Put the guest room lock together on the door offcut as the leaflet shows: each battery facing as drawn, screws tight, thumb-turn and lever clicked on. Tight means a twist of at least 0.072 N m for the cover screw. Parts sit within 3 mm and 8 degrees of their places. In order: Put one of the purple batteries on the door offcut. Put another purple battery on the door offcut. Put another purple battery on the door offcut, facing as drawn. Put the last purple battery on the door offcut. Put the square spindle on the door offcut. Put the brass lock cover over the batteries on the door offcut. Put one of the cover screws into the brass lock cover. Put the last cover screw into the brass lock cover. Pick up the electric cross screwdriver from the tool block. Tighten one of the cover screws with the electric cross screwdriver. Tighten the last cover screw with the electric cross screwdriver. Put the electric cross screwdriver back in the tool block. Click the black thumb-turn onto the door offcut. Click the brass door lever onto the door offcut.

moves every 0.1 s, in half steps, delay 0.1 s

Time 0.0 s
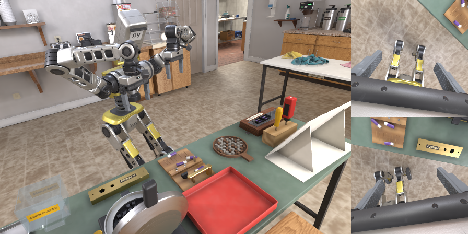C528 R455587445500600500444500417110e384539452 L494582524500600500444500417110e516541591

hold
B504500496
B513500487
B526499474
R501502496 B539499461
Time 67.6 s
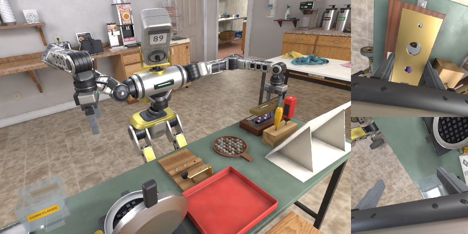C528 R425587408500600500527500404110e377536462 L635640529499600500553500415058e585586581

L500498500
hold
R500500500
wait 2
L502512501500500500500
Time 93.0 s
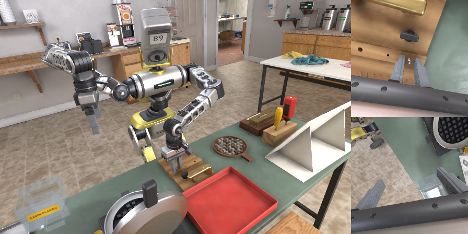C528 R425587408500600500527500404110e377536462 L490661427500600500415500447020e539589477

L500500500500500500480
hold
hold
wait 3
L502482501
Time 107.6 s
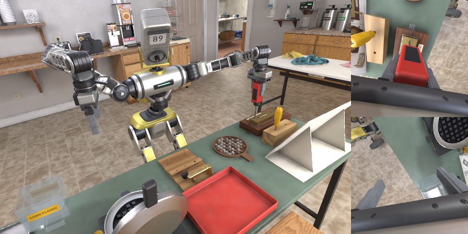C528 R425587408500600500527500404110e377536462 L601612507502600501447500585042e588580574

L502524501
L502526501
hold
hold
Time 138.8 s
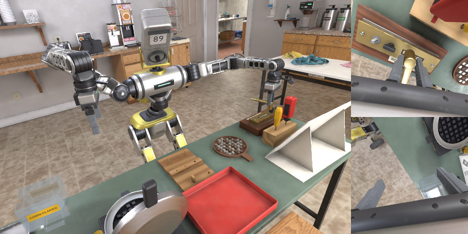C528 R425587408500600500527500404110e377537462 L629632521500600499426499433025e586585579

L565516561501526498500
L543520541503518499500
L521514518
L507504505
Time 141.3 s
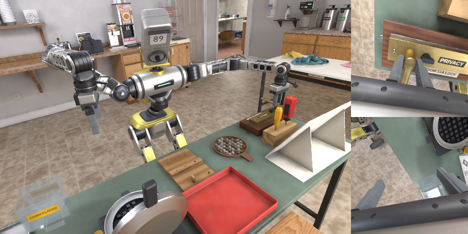C528 R425587408500600500527500404110e377537462 L641642532499600502415500448025e587587578

L500510500
L500512500
L500518500
L500522500
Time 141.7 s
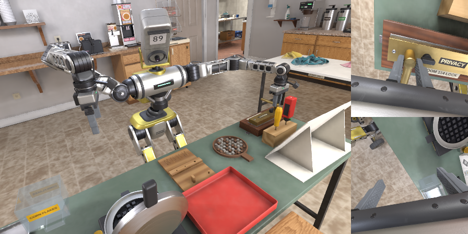C528 R425587408500600500527500404110e377537462 L641643533500600501415501448025e587587578

L500524500
L500526500
hold
L498522499
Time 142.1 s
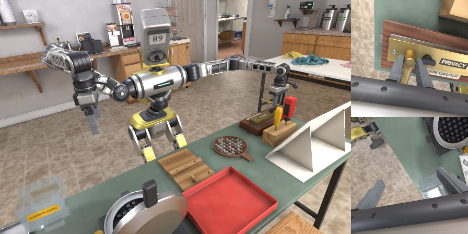C528 R425587408500600500527500404110e377537462 L641643533500600501415501448026e587587578

hold
L498518499
L498508499
L498496499
L498494499
hold
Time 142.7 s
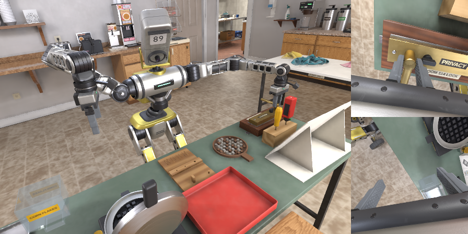C528 R425587408500600500526500404110e377537462 L641643533500600502415501448025e587587578

hold
L500498500500500500500
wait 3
L500498500500500500510
L500498500500500500508
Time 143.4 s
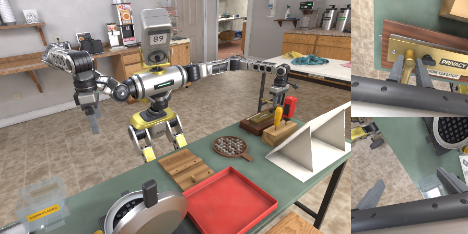C528 R425587408500600500527500404110e377537462 L641643533500600502415501448026e587587578

hold
hold
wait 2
L498484499
L498466499
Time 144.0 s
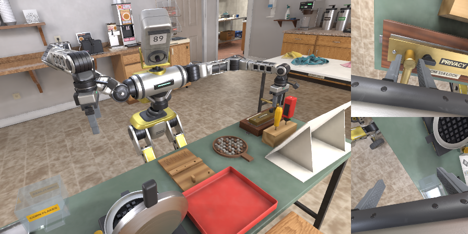C528 R425587408500600500527500404110e377537462 L641643533499600502415501448033e587587578

L500452500
L500442500500500500540
L500420500500500500540
L500406500500500500536
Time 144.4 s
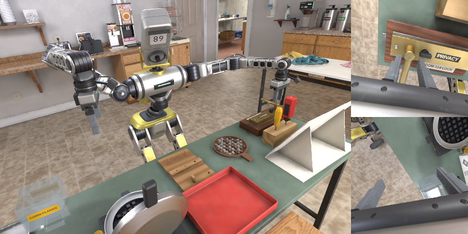C528 R425587408500600500527500404110e377537462 L641631533500600502415501448059e587585577

L500420500
L499446502
L500474500
L500492500
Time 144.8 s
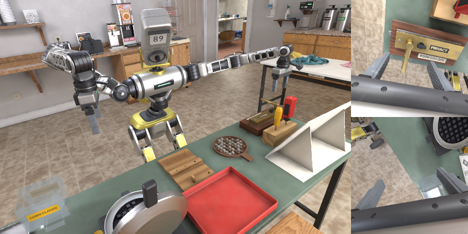C528 R425587408500600500527500404110e377537462 L641615533500600501415500448080e588582575

hold
hold
hold
hold
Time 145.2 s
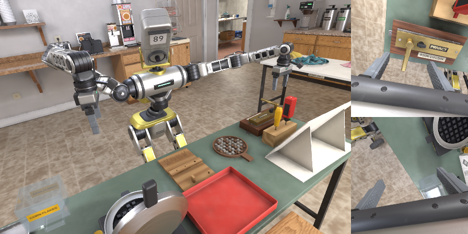C528 R425587408500600500527500404110e377537462 L641615533500600501415500448080e588582575

hold
hold
hold
hold
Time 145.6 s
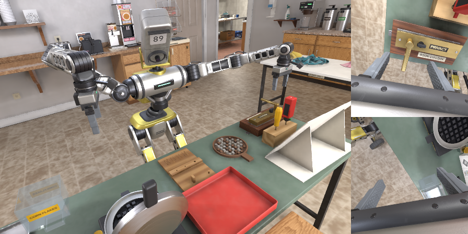C528 R425587408500600500527500404110e377537462 L641615533500600502415500448080e588582575

done
